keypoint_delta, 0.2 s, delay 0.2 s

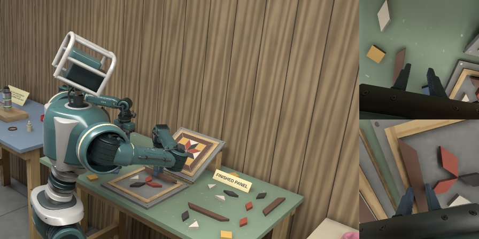R -32 879 1799, 0 100 0, -62 0 -78, 26. L -223 826 1995, 0 100 0, 78 0 -63, 36. Base. Camera 923, 2 32 95, 100 -8 0

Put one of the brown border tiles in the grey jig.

R501512503507501505494501490 L500500500 B500500500
